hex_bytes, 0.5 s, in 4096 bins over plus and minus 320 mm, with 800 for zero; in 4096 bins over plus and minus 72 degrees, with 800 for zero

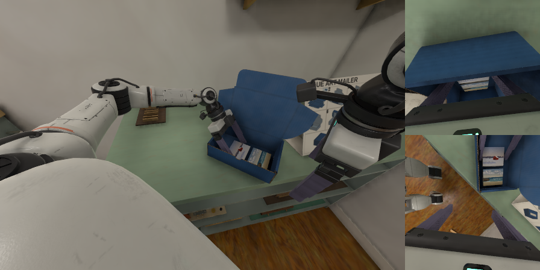R 249 284 174, 9 99 10, 68 -14 72, 120. L 154 439 385, 53 78 -33, 53 0 85, 113. Base. Head 39 42. Camera 460, 0 68 74, 100 0 0

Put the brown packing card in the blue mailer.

80080080080080080010B73D7D854479A85E7C61DE800800800800800
